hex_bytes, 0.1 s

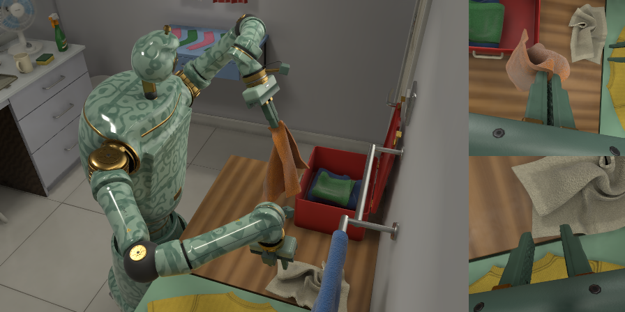R 80 914 711, 16 97 20, 93 -8 -37, 30. L 87 649 983, 37 88 -29, -50 -7 -86, 3. Base. Camera 1026, -2 61 79, 100 4 0

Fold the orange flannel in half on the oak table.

800800800800800800BA37EA7EA7F27F08008CFFEA800800800
